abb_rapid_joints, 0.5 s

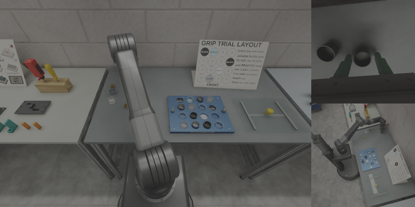R joints -19 71 35 0 73 19, 767 175 26, 1 0 -100, 0 -100 0, 52. Torso joints 451. Base. Head 0 49. Camera -89 1 670, 66 0 -75, 0 -100 0
MoveAbsJ [-19.0,70.9,35.4,0.1,73.2,19.0], vmax, fine, tool0;
g_MoveTo 52.1;
Set_torso [451.5];
Set_base [0.0,0.0,0.0];
Set_head [0.0,48.8];

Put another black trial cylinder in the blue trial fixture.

MoveAbsJ [-19.0,69.9,36.1,0.0,73.6,19.0], vmax, fine, tool0;
g_MoveTo 34.1;
Set_base [0.0,-0.1,0.0];
Set_head [-0.2,48.7];
